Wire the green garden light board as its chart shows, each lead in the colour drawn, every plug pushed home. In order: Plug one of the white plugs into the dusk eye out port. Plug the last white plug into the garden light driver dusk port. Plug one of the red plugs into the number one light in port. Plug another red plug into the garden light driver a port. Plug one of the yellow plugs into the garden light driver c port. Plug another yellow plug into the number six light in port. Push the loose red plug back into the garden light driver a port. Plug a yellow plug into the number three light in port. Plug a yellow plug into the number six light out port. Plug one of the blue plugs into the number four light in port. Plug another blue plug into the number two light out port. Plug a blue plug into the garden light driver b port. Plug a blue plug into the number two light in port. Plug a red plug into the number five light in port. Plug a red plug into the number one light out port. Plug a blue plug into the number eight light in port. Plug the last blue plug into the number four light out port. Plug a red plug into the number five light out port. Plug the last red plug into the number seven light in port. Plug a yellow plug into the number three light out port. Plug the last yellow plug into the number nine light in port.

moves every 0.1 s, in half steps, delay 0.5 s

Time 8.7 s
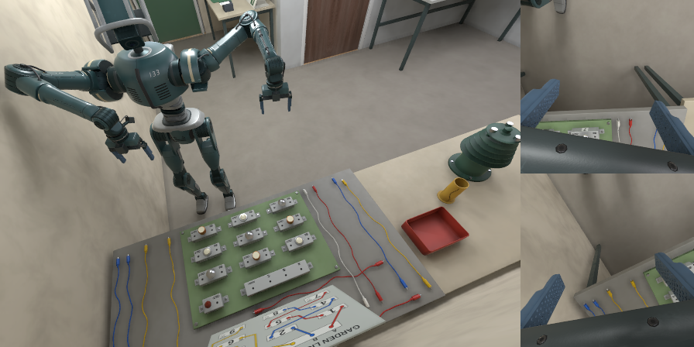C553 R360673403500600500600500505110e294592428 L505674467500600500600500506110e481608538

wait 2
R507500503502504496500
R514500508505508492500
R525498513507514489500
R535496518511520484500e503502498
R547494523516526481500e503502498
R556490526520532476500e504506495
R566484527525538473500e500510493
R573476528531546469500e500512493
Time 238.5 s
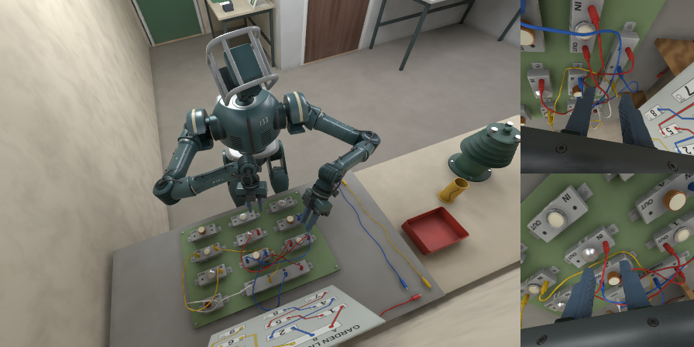C553 R480705358505598479600494493030e404668361 L528703338464578449533460415030e596683418

R572488559572504498500 L577500511484538432500
R582488560563502499500 L579502510486538431500
R594494564539502499500 L581502509490536431500
R601502565 L585502511495534430500
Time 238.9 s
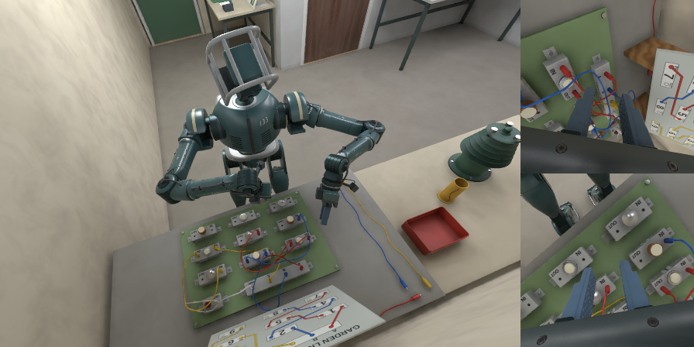C553 R486696365511596526599492486030e408666361 L542700339481578441492439422030e602676427

R598512560 L587500512499532433500
R585524551500500500500e571498520 L590500513502530438500
R555544532 L585500511504524446500
R526556515 L575500510504518457500
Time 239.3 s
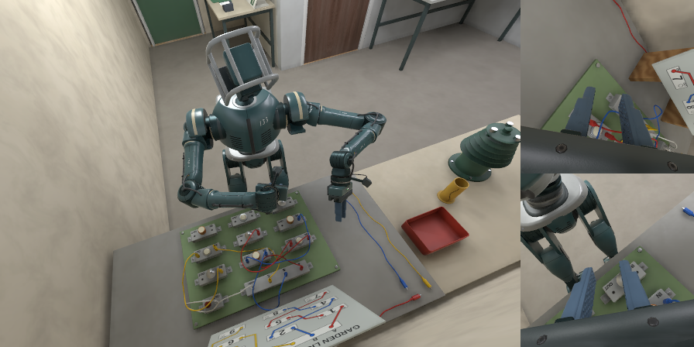C553 R503693379514567573598500481030e424675361 L561701342503574433437449441030e605674436

R507542503 L544500506501510476500
L518502503
hold
hold
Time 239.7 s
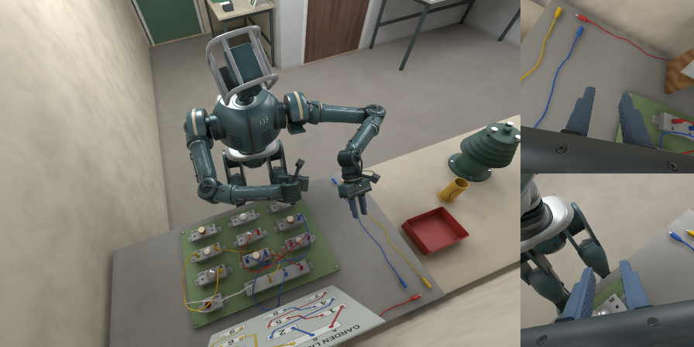C553 R522697391513565575598501482030e441677364 L580701344521568430410485459030e607672446

B500500501
B501504507
B502510517
B504518529
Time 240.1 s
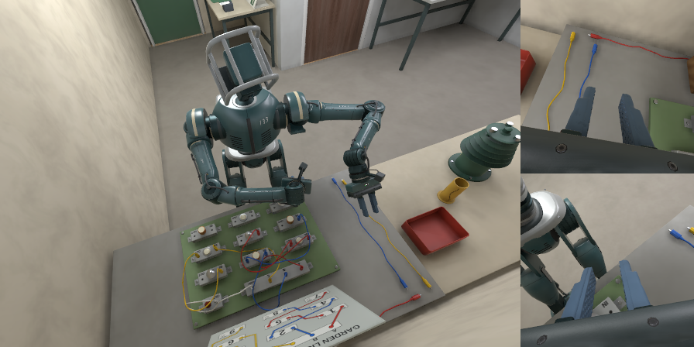C553 R524703392514565574598500481030e444680366 L588701345527565429406500465030e608671451

B505525540
B505530549
B506533554
B506535557
B506535557
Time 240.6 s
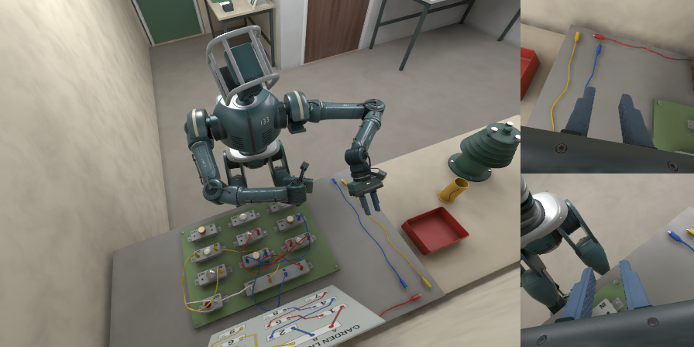C553 R527703393513565575599500483030e447680365 L591701348528565430407500462030e609671454

L500500500 B505532553
B505527545
B504522536
B503515525
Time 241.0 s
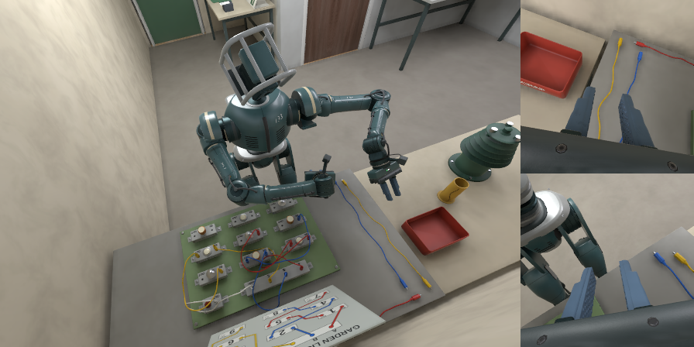C553 R547703401502565576600500496030e472680363 L617701365537565434413500451030e621671472

B502507513
L497498499502500499500
hold
hold
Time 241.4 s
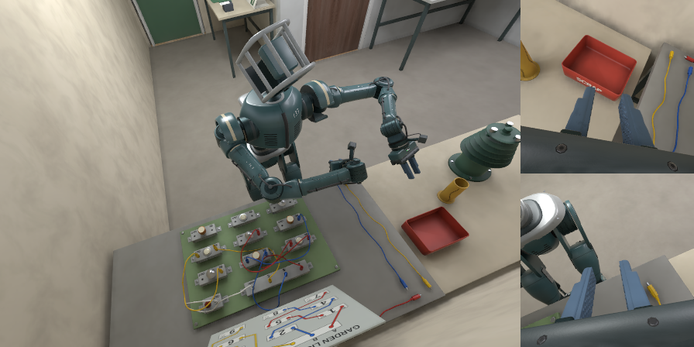C553 R569703413491565575599501512030e500680364 L644701389547565441422499438030e631671495

hold
hold
hold
R500534500
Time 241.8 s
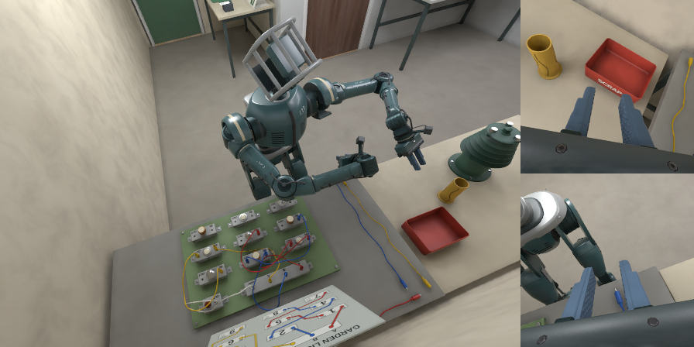C553 R575703418487565574599500517030e509680365 L651701397550566443425500434030e633671503

R500570500
R498600501500502500500
R500608500
R497608499500502500500
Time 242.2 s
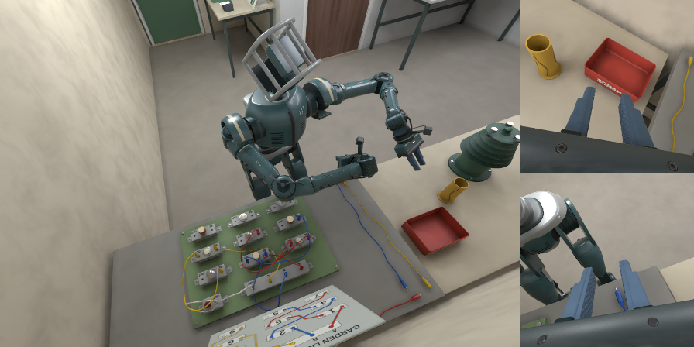C553 R575703417487565575599500516030e509680365 L651701396550566443425500434030e633671502

R499602498e491542512
R499590498499502498500e493534511
R500574500e496530512
R500542500500502500500e498518508
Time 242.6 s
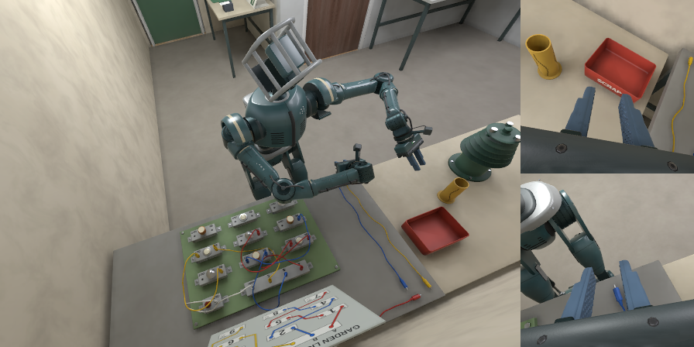C553 R575715417488565575599500516030e508687366 L651701396550566443425500434030e633671502

R500514500
hold
R500500500
R500502500
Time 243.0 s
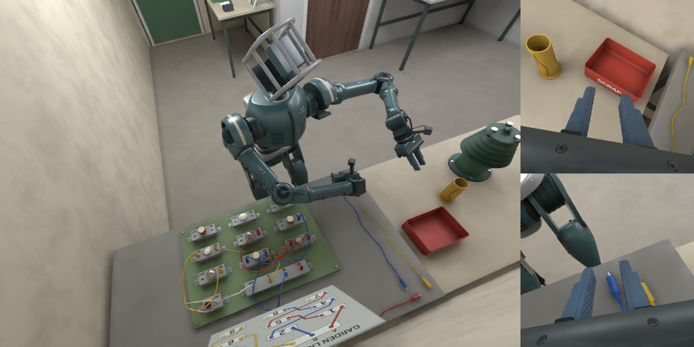C553 R575737417489565575599500515030e506696369 L651701396550566443425500434030e633671502

R502506499
R502514499500498500500
R500522500
R500526500
R500524500
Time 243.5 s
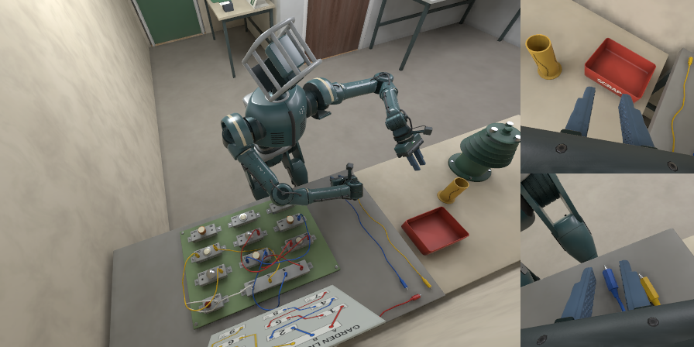C553 R575742417489565575599500514030e506699370 L651701396550566443425500434030e633671502

R500518500
hold
hold
hold
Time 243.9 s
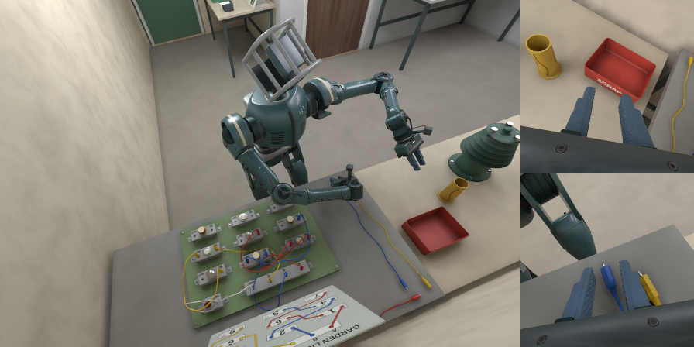C553 R575745417489565575599500515030e506700371 L651701396550566443425500434030e633671502

R500504500499500498470
hold
hold
R504504500500502500500
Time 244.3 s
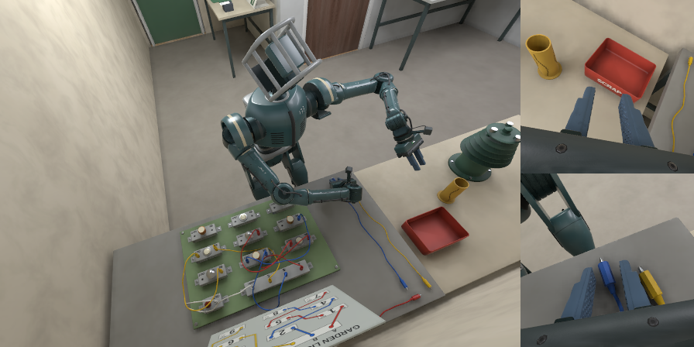C553 R575748417488565575599500515030e507701372 L651701396550566443425500434030e633671502

R504504500
hold
R502484499498500497500
R502448499496498493500
R501420494489494479500
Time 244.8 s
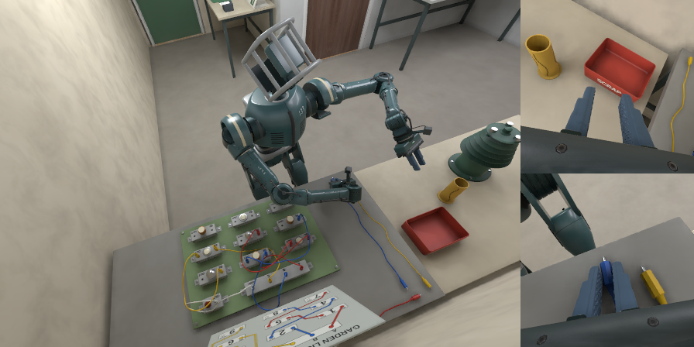C553 R574748417489565575599500515013e506701372 L650701396550566443425500434030e633671502

R497418488478488457500
R494428478469484442500e447452441
R489438471463478436500e442452444
R486446469458474439500e446454454
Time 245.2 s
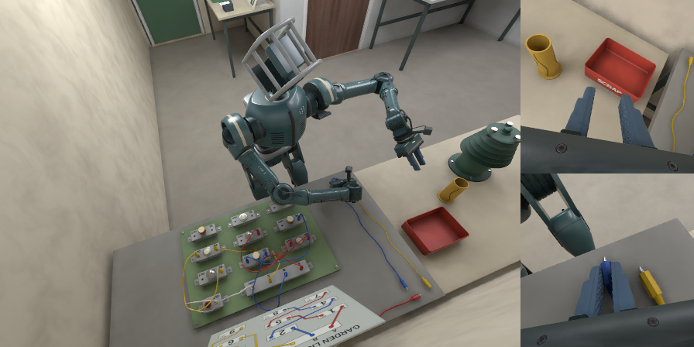C553 R575746417489566574599499515012e506701371 L651701396550566443425500434030e633671502

R486452469453472442500e451456462
R486456466449472447500e454452467
R484456463446472451500
R481456462442472456500
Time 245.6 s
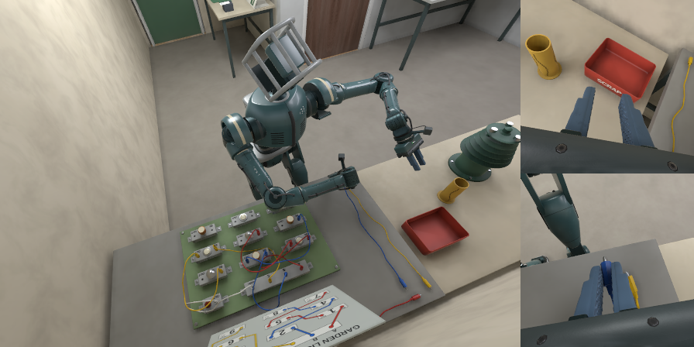C553 R574730414507579561592472526012e499693362 L651701396550566443425500434030e633671502

R480456460438470461500
R480452460436472464500
R478448457434474470500
R474446457438478475500e470440493
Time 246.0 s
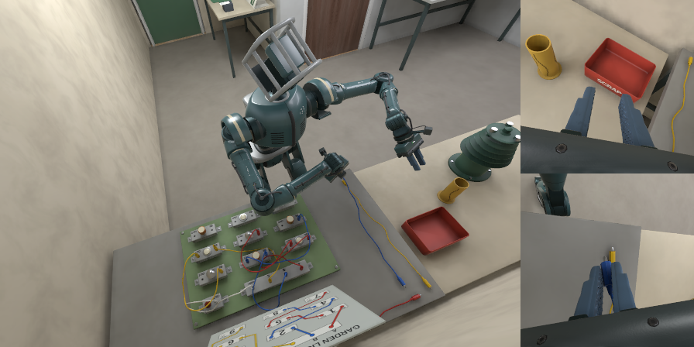C553 R571720407532588535568453557012e489683353 L651701396550566443425500434030e633671502

R473446456445482482500e465440493
R477458467459488490500
R490478483479494496500
hold
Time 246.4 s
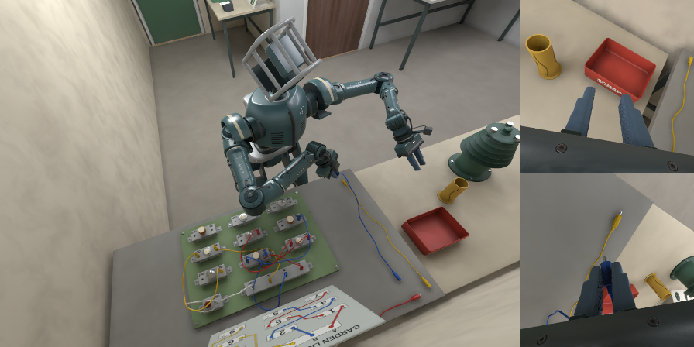C553 R567710398553585504541470586012e481673349 L651701396550566443425500434030e633671502

R502500499
hold
hold
hold
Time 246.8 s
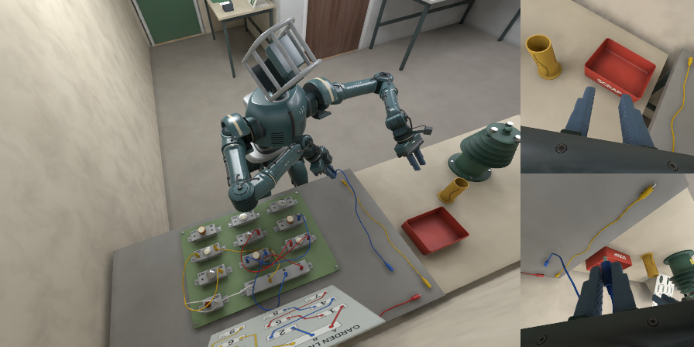C553 R562700391563576482528499596012e474661348 L651701396550566443425500434030e633671502

hold
hold
B498498495
B492493482
